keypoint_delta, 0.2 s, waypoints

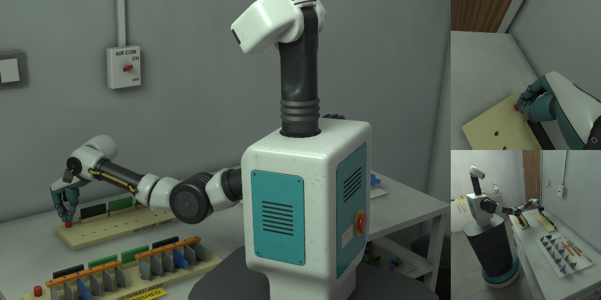R -390 774 1545, 1 100 4, -90 -1 43, 0, tips 15 42 124, 24 50 125, 6 49 124, -10 41 64, -21 40 58. Base. Camera 822, 1 35 94, 100 -2 0

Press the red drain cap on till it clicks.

R502512499501501499501501499t501513495i498492497m500495498r500500497l501499498 B500500500
